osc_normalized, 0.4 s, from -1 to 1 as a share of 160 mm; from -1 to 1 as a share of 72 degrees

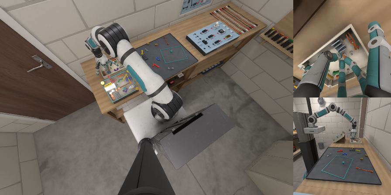R 692 176 71, -2 -2 -100, 100 -2 -2, 11, tips 0 -12 146, 98 -32 141, 8 11 147, -9 12 148, -97 -31 141. Base. Camera -8 160 824, 31 -19 -93, -51 -86 0

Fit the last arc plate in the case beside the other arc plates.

[0.010, -0.060, 0.019, 0.006, -0.003, 0.001, 0.88, 0.000, 0.000, 0.000, 0.056, -0.019, -0.043, -0.008, -0.009, -0.006, 0.000, 0.000, 0.000, -0.039, -0.014, -0.029, 0.000, 0.000, 0.000]
